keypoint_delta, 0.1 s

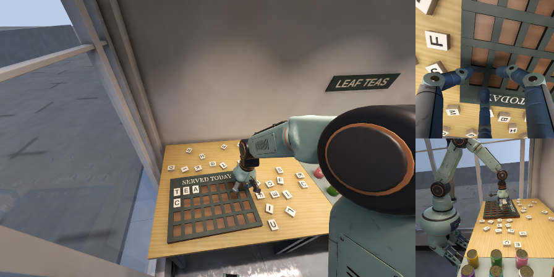R 155 600 342, -1 100 1, -98 -1 20, 42, tips 0 -29 147, 26 15 146, -25 15 147. Base. Camera 671, 0 66 75, 100 0 0

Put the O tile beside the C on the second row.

R560501515495499491510501509t500500500i500500500m500500500 B500500500
